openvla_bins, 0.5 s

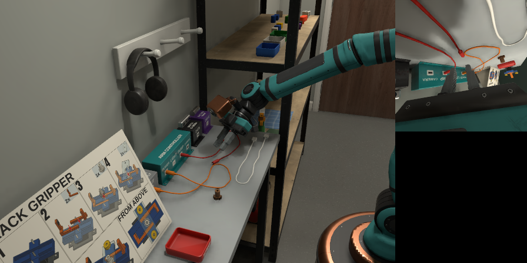R 80 50 1264, -59 80 -11, 61 35 -71, 22. Camera 682, -3 -89 -45

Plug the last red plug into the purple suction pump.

128 134 130 126 119 125 45
